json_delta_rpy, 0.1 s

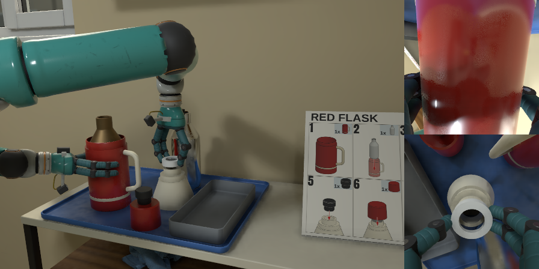R 520 -324 131, -1 2 -100, 35 94 1, 45, tips 0 -32 145, 12 30 146, -12 30 146. L 452 -162 125, 72 -68 -14, 69 73 1, 104, tips 0 61 146, 12 -61 147, -12 -60 147. Base. Camera -356 -782 431, 90 38 -23, 38 -92 -3

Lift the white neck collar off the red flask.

{"right": {"position": {"x": -0.3, "y": 0.0, "z": -2.5}, "grip": 0.24}, "left": {"grip": 0.70}}
